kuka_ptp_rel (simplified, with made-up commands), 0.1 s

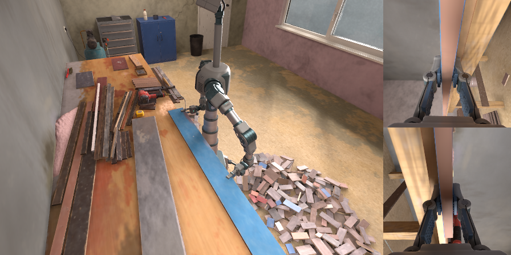R joints -2 60 -86 92 -107 -77 60, 231 -301 752, 95 32 -2, 1 1 100, 14. L joints -49 46 -50 71 -83 -107 83, -57 533 751, 79 61 -1, -1 0 -100, 14. Torso joints 412. Base. Camera 258 1504 1950, -5 -79 -61, -100 6 0

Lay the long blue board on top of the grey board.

R: PTP_REL {A1 0.02, A2 1.24, A3 0.24, A4 2.20, A5 0.33, A6 0.51, A7 -0.83}
R: GRIP(0.6)
L: PTP_REL {A1 -1.27, A2 1.60, A3 0.29, A4 2.88, A5 0.20, A6 -0.68, A7 -1.14}
L: GRIP(0.0)
